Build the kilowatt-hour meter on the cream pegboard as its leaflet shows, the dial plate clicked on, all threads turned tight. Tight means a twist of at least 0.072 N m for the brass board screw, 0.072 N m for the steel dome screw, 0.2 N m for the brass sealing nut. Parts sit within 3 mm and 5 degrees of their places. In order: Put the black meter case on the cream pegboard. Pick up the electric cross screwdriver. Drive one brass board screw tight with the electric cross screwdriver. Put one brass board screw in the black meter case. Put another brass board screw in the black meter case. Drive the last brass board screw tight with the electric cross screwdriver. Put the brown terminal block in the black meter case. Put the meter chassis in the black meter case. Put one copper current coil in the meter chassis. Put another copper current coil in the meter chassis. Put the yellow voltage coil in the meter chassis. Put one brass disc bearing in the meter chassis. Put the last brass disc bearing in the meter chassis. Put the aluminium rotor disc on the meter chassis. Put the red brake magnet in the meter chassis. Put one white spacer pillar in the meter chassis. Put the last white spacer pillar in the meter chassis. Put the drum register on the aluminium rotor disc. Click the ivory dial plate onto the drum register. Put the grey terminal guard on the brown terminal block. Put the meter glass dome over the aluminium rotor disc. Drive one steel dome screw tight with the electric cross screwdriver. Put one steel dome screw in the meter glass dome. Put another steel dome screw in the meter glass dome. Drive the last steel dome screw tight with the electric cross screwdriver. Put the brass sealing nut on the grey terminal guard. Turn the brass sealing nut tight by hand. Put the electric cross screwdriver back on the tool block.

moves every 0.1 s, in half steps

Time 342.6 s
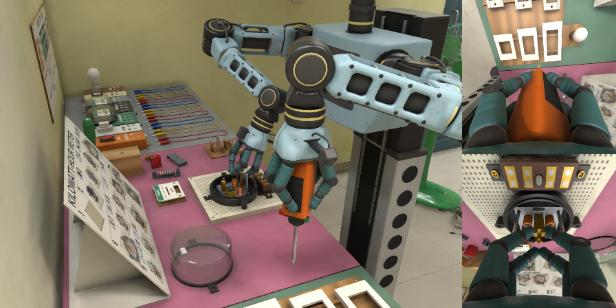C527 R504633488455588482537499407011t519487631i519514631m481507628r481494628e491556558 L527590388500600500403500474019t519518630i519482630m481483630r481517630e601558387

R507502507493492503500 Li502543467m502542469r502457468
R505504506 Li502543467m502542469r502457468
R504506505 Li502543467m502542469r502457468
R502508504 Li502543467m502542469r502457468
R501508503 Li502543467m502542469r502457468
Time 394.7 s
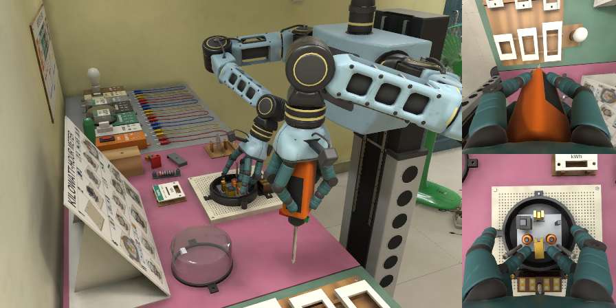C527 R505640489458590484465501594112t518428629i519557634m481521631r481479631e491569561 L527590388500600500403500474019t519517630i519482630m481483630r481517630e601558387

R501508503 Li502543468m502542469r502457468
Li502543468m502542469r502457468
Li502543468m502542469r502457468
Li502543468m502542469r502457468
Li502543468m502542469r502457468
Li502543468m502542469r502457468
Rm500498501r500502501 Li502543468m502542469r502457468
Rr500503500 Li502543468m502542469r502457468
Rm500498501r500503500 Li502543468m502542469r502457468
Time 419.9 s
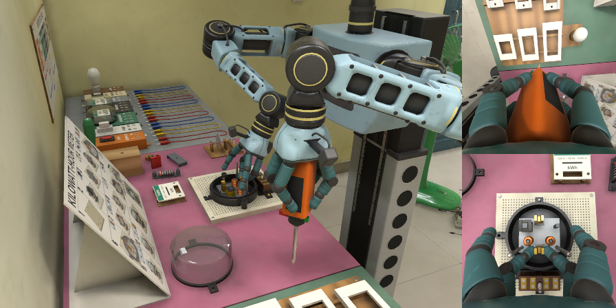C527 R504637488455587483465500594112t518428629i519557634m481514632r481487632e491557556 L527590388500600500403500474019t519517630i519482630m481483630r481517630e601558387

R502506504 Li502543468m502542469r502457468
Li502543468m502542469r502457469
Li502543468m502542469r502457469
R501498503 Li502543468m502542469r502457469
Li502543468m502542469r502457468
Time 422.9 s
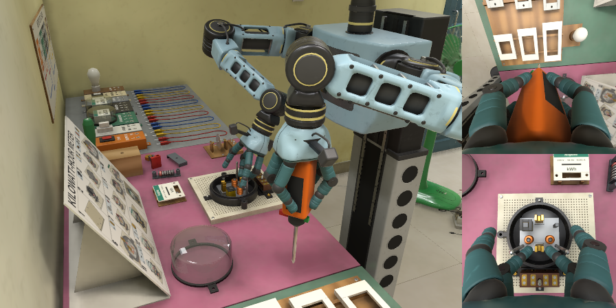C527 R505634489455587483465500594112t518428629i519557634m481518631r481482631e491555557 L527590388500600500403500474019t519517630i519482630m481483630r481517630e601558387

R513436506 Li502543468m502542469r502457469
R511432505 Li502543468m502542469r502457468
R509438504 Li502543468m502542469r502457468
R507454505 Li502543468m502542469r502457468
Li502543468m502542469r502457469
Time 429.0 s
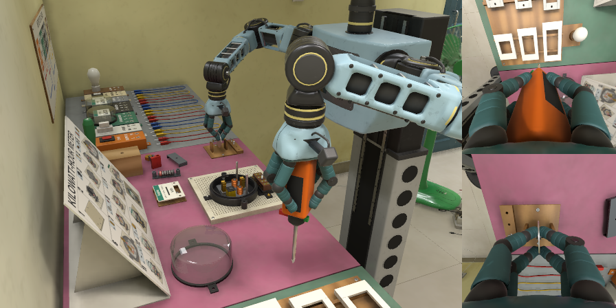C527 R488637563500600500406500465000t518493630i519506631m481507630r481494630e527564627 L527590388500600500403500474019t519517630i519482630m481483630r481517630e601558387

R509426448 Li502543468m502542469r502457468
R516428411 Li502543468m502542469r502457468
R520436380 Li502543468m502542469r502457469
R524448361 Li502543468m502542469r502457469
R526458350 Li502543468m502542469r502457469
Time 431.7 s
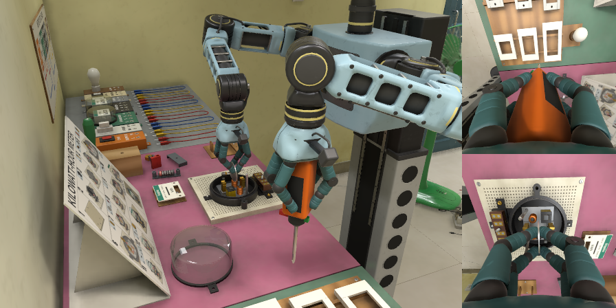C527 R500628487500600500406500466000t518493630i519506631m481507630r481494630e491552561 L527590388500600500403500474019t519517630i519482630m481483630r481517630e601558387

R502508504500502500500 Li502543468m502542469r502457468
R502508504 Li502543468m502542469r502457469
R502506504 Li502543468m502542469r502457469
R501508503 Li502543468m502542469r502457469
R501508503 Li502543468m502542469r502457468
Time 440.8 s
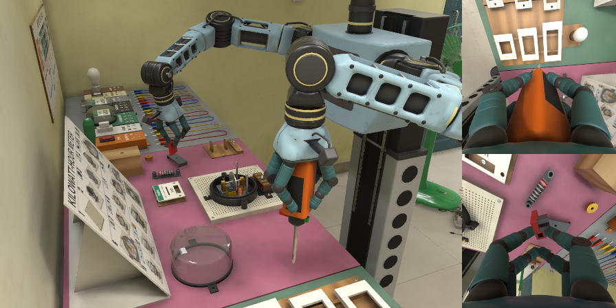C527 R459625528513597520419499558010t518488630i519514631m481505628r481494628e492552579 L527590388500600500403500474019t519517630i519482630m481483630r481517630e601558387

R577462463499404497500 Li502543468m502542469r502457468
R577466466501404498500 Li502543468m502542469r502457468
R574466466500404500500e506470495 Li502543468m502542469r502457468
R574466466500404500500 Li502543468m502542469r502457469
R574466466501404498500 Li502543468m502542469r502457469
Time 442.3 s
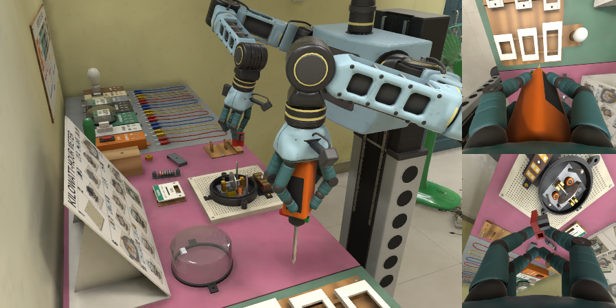C527 R500610507477597512452500412010t518488630i519514631m481505628r481494628e495540573 L528590388500600500403500474019t519517630i519482630m481483630r481517630e601558387

Li502543468m502542469r502457469
R503500502 Li502543468m502542469r502457468
Li502543468m502542469r502457468
Li502543468m502542469r502457468
Li502543468m502542469r502457469 B500499501
Li502543468m502542469r502457469 B501495509
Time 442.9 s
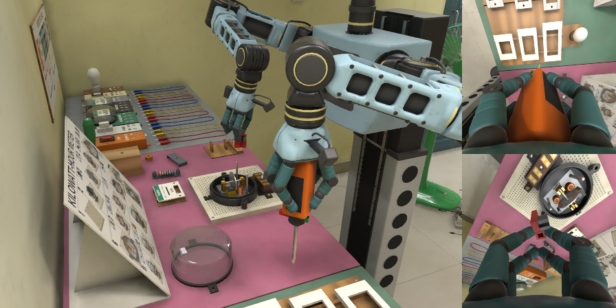C527 R502611506478597511456500410010t518488630i519514631m481505628r481494628e494540572 L528590388500600500403500474019t519517630i519482630m481483630r481517630e601558387

Li502543468m502542469r502457469 B502487522
Li502543468m502542469r502457468 B503478538
Li502543468m502542469r502457468 B505469552
Li502543468m502542469r502457468 B506463563
Li502543468m502542469r502457469 B507459571
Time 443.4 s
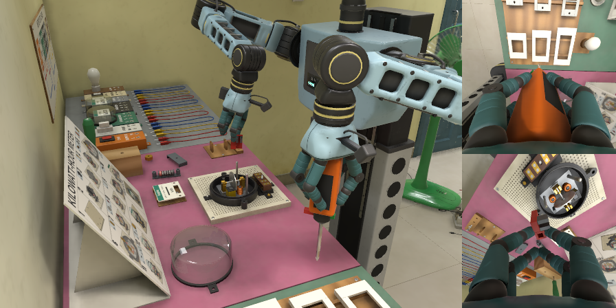C527 R498611504477597508469500405010t518488630i519514631m481505628r481494628e481540568 L541590390500600500408500461019t519517630i519482630m481483630r481517630e613558399

Li502543468m502542469r502457469 B508456576
Li502543468m502542469r502457468 B508456577
Li502543468m502542469r502457468 B508457574
Li502543468m502542469r502457469 B507461567
Li502543468m502542469r502457469 B506466558
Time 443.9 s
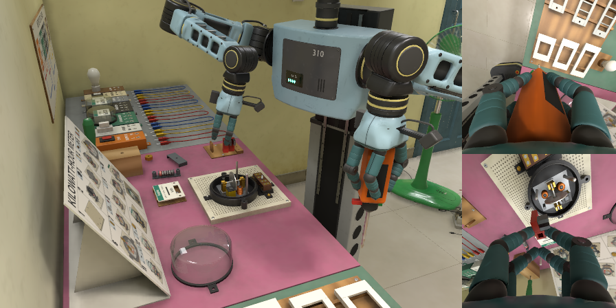C527 R492611497476597501495500400010t518488630i519514631m481505628r481494628e460540555 L563590398500600500421500438019t519517630i519482630m481483630r481517630e631558426

Li502543468m502542469r502457469 B504474545
Li502543468m502542469r502457468 B503482531
Li502543468m502542469r502457468 B501492515
Li502543468m502542469r502457469
Li502543468m502542469r502457469
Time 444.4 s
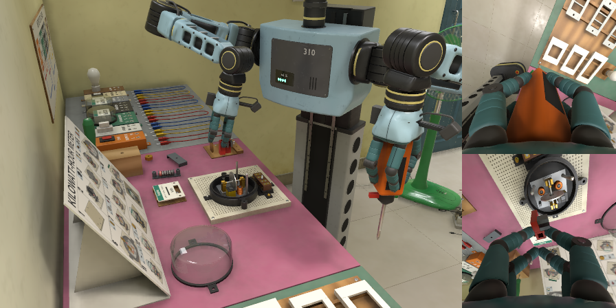C527 R491611494476597499505500400010t518488630i519514631m481505628r481494628e453540549 L571590403500600500428500431019t519517630i519482630m481483630r481517630e635558437

Li502543468m502542469r502457468
Li502543468m502542469r502457468
Li502543468m502542469r502457469
Li502543468m502542469r502457469
Li502543468m502542469r502457468
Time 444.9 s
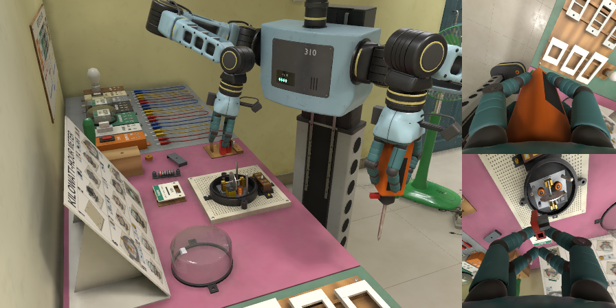C527 R491611494476597499504500400010t518488630i519514631m481505628r481494628e453540549 L571590403500600500428500431019t519517630i519482630m481483630r481517630e635558437

Li502543468m502542469r502457468
Li502543468m502542469r502457468
Li502543468m502542469r502457469
Li502543468m502542469r502457469
Li502543468m502542469r502457469
Li502543468m502542469r502457468
R501506503 Li502543468m502542469r502457468
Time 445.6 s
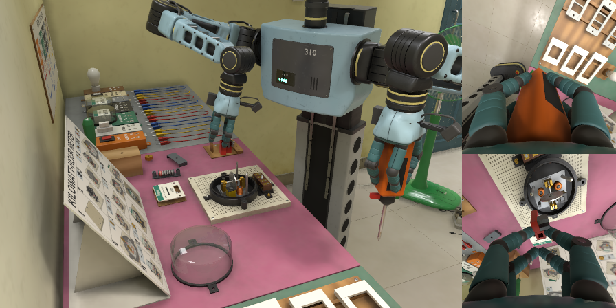C527 R491611494476597499504500400010t518488630i519514631m481505628r481494628e453540549 L571590403500600500428500431019t519517630i519482630m481483630r481517630e635558437

R499524502 Li502543468m502542469r502457468
R499546502 Li502543468m502542469r502457469
R497572501 Li502543468m502542469r502457469
R499582502 Li502543468m502542469r502457469
R499580504500498500500t500511495i500480491 Li502543468m502542469r502457468
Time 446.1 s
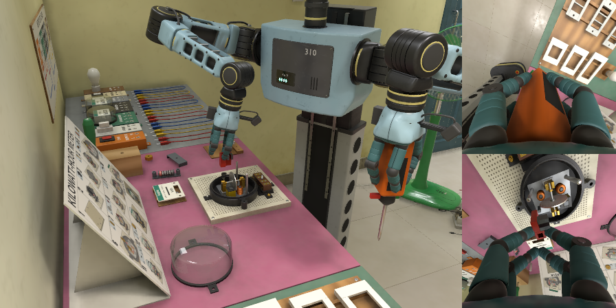C527 R491621494475597499504500400010t518488630i519514631m481505628r481494628e453544546 L571590403500600500428500431019t519517630i519482630m481483630r481517630e635558437

R499562504 Li502543468m502542469r502457468
Li502543468m502542469r502457469
R501516503 Li502543468m502542469r502457469
Li502543468m502542469r502457469
R501502503498500499500 Li502543468m502542469r502457468
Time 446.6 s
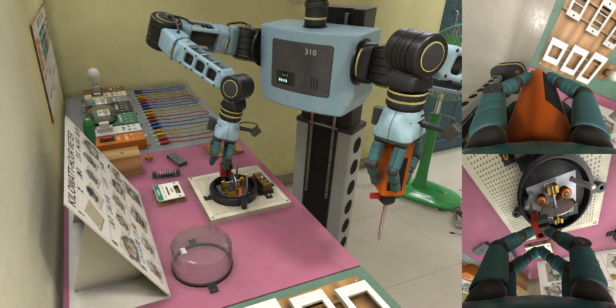C527 R491629494475597499505500400010t518488630i519514631m481505628r481494628e452548544 L571590403500600500428500431019t519517630i519482630m481483630r481517630e635558437

R501500503 Li502543468m502542469r502457468
Li502543468m502542469r502457469
R499500504498498499500 Li502543468m502542469r502457469
R499504504493496495500 Li502543468m502542469r502457469
R498506506492492494500 Li502543468m502542469r502457468
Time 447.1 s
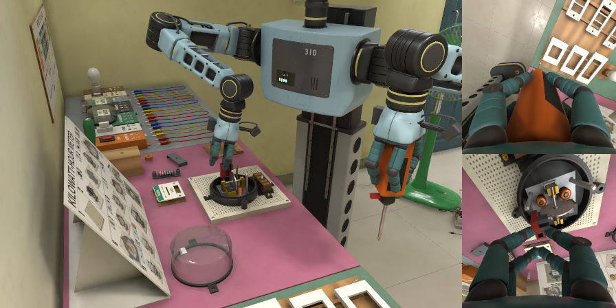C527 R491629494476597498506499400010t518488630i519514631m481505628r481494628e452548545 L571590403500600500428500431019t519517630i519482630m481483630r481517630e635558437

R499508504493494493500 Li502543468m502542469r502457468
R499508504 Li502543468m502542469r502457468
R501508503 Li502543468m502542469r502457469
R501506503 Li502543468m502542469r502457469
R501508503 Li502543468m502542469r502457469
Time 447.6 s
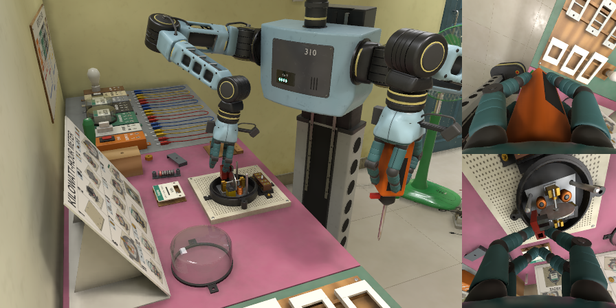C527 R491631494479598494508496400010t518488630i519514631m481505628r481494628e451550547 L571590403500600500428500431019t519517630i519482630m481483630r481517630e635558437

R499508504 Li502543468m502542469r502457468
R499510504 Li502543468m502542469r502457468
R499512504 Li502543468m502542469r502457469
R501512503 Li502543468m502542469r502457469
R501512503 Li502543468m502542469r502457469
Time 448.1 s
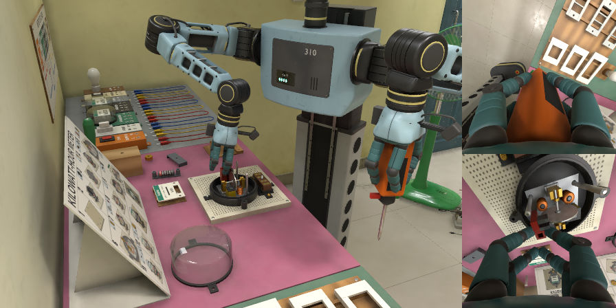C527 R491633494479598494508496400010t518488630i519514631m481505628r481494628e451551547 L571590403500600500428500431019t519517630i519482630m481483630r481517630e635558437

R501512503 Li502543468m502542469r502457468
R501512503 Li502543468m502542469r502457468
R501512503 Li502543468m502542469r502457469
R501512503 Li502543468m502542469r502457469
R501512503 Li502543468m502542469r502457469
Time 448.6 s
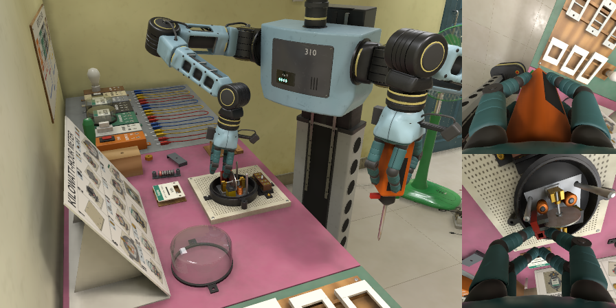C527 R491636494479598494508496400010t518488630i519514631m481505628r481494628e451552546 L571590403500600500428500431019t519517630i519482630m481483630r481517630e635558437

R501510503 Li502543468m502542469r502457468
R501510503 Li502543468m502542469r502457468
Li502543468m502542469r502457468
R499504504 Li502543468m502542469r502457469
Li502543468m502542469r502457469
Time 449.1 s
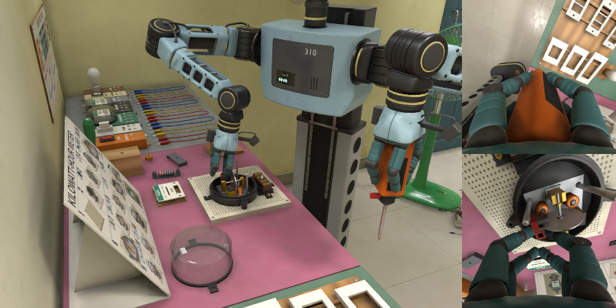C527 R491637494479598494508496400010t518488630i519514631m481505628r481494628e451553545 L571590403500600500428500431019t519517630i519482630m481483630r481517630e635558437

Li502543468m502542469r502457469
Li502543468m502542469r502457468
Li502543468m502542469r502457468
Li502543468m502542469r502457469
Rt500507498i500487495m500493497r500506497 Li502543468m502542469r502457469
Rt500501500i500498500m500499500r500501500 Li502543468m502542469r502457469
Rt500498500i500502500m500502500r500498500 Li502543468m502542469r502457468
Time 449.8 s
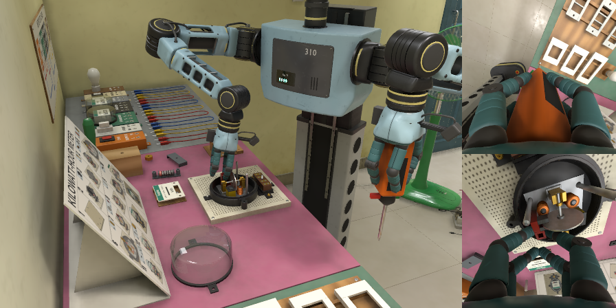C527 R491637494480598494508496400012t518487631i519515631m481506628r481493628e451553546 L571590403500600500428500431019t519517630i519482630m481483630r481517630e635558437

Rt500496500i500504500m500504500r500496500 Li502543468m502542469r502457468
R499502502499500502500 Li502543468m502542469r502457469
Lt499473486i502543468m502542469r502457469
Ri500500499m500504501r500497501 Li502543468m502542469r502457469
R501498503t500499500i500499500m500506502r500495502 Li502543468m502542469r502457468
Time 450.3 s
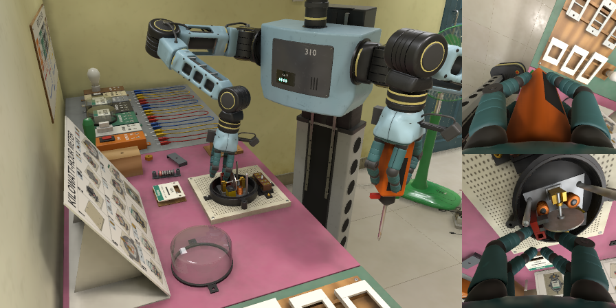C527 R491638494479598494508496400019t518483631i519518631m481511629r481489629e451553545 L571590403500600500428500431019t519517630i519482630m481483630r481517630e635558437

Rt500499500m500507502r500494502 Li502543468m502542469r502457468
Rm500506502r500494502 Li502543468m502542469r502457468
Rt500499500i500501500 Li502543468m502542469r502457468
Ri500501500 Li502543468m502542469r502457468
R501490503 Li502543468m502542469r502457468
R501468503m500501500 Li502543468m502542469r502457468
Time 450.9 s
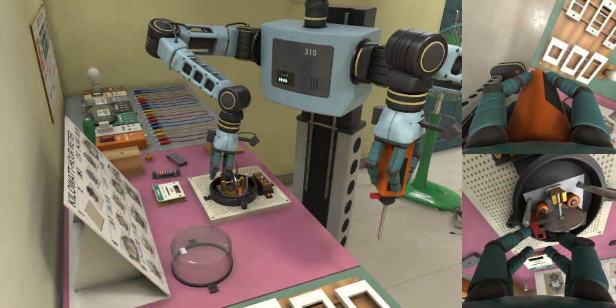C527 R491637494479598494508496400020t518482631i519518631m481517631r481483631e451553545 L571590403500600500428500431019t519517630i519482630m481483630r481517630e635558437

R501440503500506500500 Li502543468m502542469r502457468
R498412503501524498500e503454517 Li502543468m502542469r502457468
R495396507501546498500 Li502543468m502542469r502457468
R489394509501566496500 Li502543468m502542469r502457468
R480404515501580496500 Li502543468m502542469r502457468
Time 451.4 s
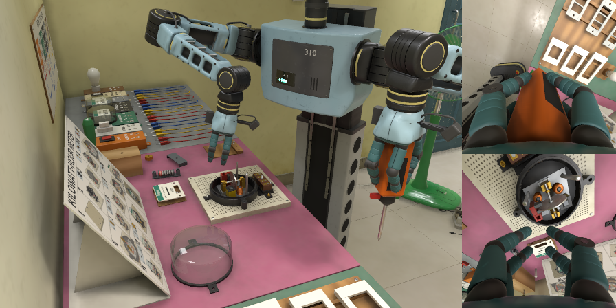C527 R490622495479598498490496401021t518482631i519519631m481518631r481482631e451546549 L571590403500600500428500431019t519517630i519482630m481483630r481517630e635558437

R470420523501588496500 Li502543468m502542469r502457468
R459438530501592496500 Li502543468m502542469r502457468
R451458536498594496500 Li502543468m502542469r502457468
R445476540498594496500e486494556 Li502543468m502542469r502457468
R443492541498594496500 Li502543468m502542469r502457468
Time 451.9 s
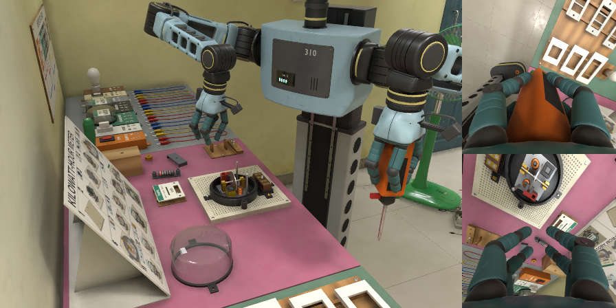C527 R483610500485598508435496424021t518482631i519519631m481518631r481482631e449542558 L571590403500600500428500431019t519517630i519482630m481483630r481517630e635558437

R442502538498594496500 Li502543468m502542469r502457468
R443508533497592498500 Li502543468m502542469r502457468
R442508528497592498500 Li502543468m502542469r502457468
R441510525497592498500 Li502543468m502542469r502457468
R441510522496592499500e495512543 Li502543468m502542469r502457468
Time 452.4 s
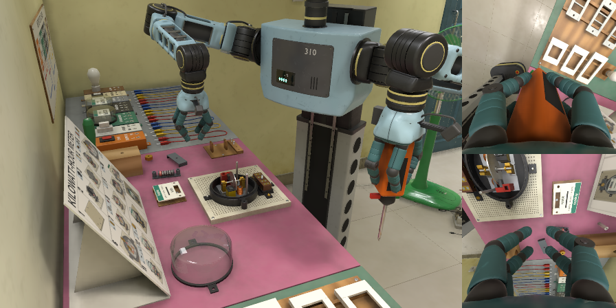C527 R471611505494599513403498477021t518482631i519519631m481518631r481482631e446545569 L571590403500600500428500431019t519517630i519482630m481483630r481517630e635558437

R441510518496592499500e496510541 Li502543468m502542469r502457468
R440510512494592501500e498508535 Li502543468m502542469r502457468
R440508509494592501500 Li502543468m502542469r502457468
R439508507496592502500 Li502543468m502542469r502457468
R439508504496592502500 Li502543468m502542469r502457468
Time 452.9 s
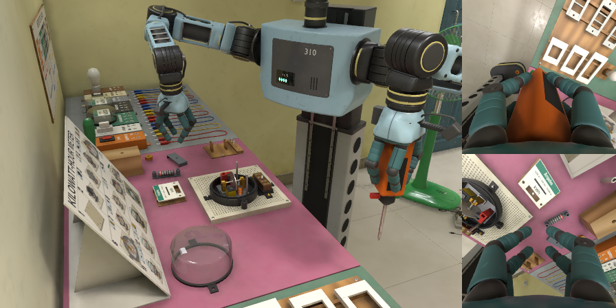C527 R461613507502599511405498532021t518482631i519519631m481518631r481482631e445547576 L571590403500600500428500431019t519517630i519482630m481483630r481517630e635558437

R441508501496592502500 Li502543468m502542469r502457468
R441508498495592504500 Li502543468m502542469r502457468
R442506496497592505500e500502510 Li502543468m502542469r502457468
R440506495497592505500e501498506 Li502543468m502542469r502457468
R439506494497592505500 Li502543468m502542469r502457468
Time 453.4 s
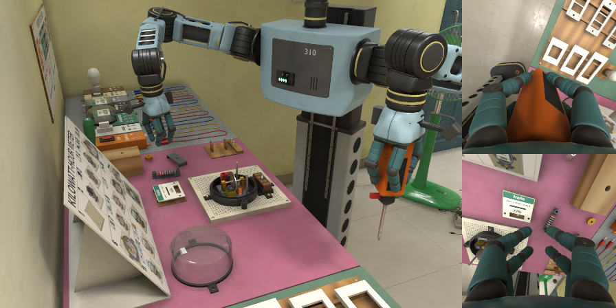C527 R448615506506600506447498585021t518482631i519519631m481518631r481482631e445548579 L571590403500600500428500431019t519517630i519482630m481483630r481517630e635558437

R438506491497592505500 Li502543468m502542469r502457468
R438508491498592506500 Li502543468m502542469r502457468
R438508488498592506500 Li502543468m502542469r502457468
R436508487498592506500 Li502543468m502542469r502457468
R433508488500592507500 Li502543468m502542469r502457468
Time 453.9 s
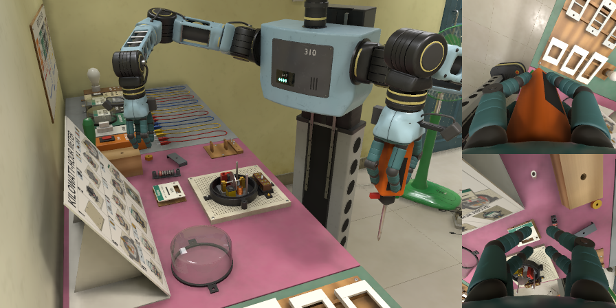C527 R437616504505600501501499600021t518482631i519519631m481518631r481482631e445549578 L571590403500600500428500431019t519517630i519482630m481483630r481517630e635558437

R430512485500592507500e499498470 Li502543468m502542469r502457468
R425514485501592506500e499500463 Li502543468m502542469r502457468
R424518484501590506500e501498460 Li502543468m502542469r502457468
R424522484501584506500 Li502543468m502542469r502457468
R433528485501574506500 Li502543468m502542469r502457468
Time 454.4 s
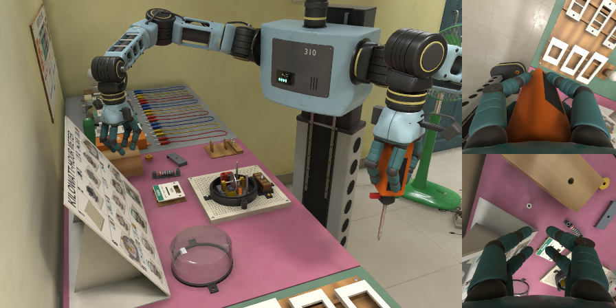C527 R422620500502600500563499577021t518482631i519519631m481518631r481482631e445549572 L571590403500600500428500431019t519517630i519482630m481483630r481517630e635558437

R446534490501560506500 Li502543468m502542469r502457468
R463532494499544504500 Li502543468m502542469r502457468
R480524498501526503500 Li502543468m502542469r502457468
Li502543468m502542469r502457468
Lt498473486i502543468m502542469r502457468
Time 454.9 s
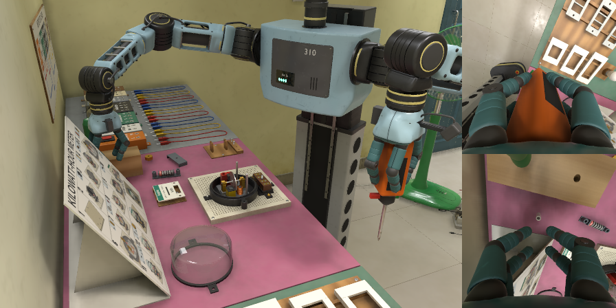C527 R414625498501600500583499556021t518482631i519519631m481518631r481482631e445552566 L571590403500600500428500431019t519517630i519482630m481483630r481517630e635558437

Li502543468m502542469r502457468
Li502543468m502542469r502457468
Li502543468m502542469r502457468
R501504503 Li502543468m502542469r502457468
R502516501 Li502543468m502542469r502457469
R502534501 Li502543468m502542469r502457469
R502554501 Li502543468m502542469r502457468
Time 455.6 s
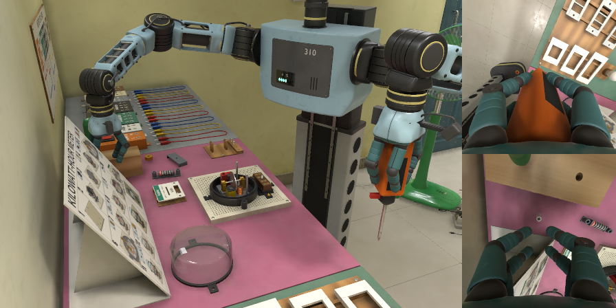C527 R414627498500600500583500555021t518482631i519519631m481518631r481482631e445552566 L571590403500600500428500431019t519517630i519482630m481483630r481517630e635558437

R502570504 Li502543468m502542469r502457468
R501574503 Li502543468m502542469r502457468
R502572504 Li502543468m502542469r502457468
R501558503 Li502543468m502542469r502457469
R501544503 Li502543468m502542469r502457469
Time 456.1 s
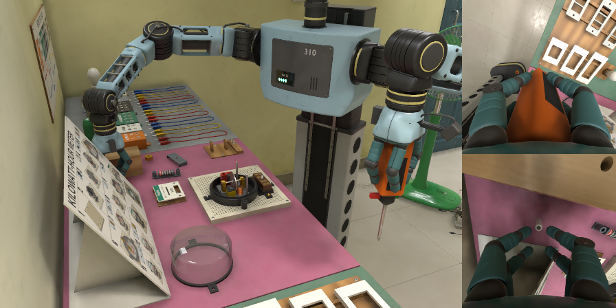C527 R414640498500600501583499556021t518482631i519519631m481518631r481482631e445558563 L571590403500600500428500431019t519517630i519482630m481483630r481517630e635558437

R501524503 Li502543468m502542469r502457468
Li502543468m502542469r502457468
Li502543468m502542469r502457468
Li502543468m502542469r502457468
Li502543468m502542469r502457468
Li502543468m502542469r502457469
Rt500504500i500495500m500496500r500504500 Li502543468m502542469r502457469
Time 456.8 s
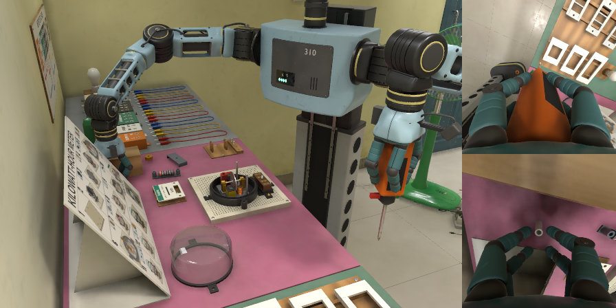C527 R414644498500600500583500555021t518482631i519519631m481518631r481482631e445560562 L571590403500600500428500431019t519517630i519482630m481483630r481517630e635558437

R501500503 Li502543468m502542469r502457468
Rt500504500i500495500m500496500r500504500 Li502543468m502542469r502457468
Rt500504500i500495500m500496500r500504500 Li502543468m502542469r502457468
Rt500504500i500495500m500496500r500504500 Li502543468m502542469r502457468
Rt500501500i500498500m500499500r500501500 Li502543468m502542469r502457468
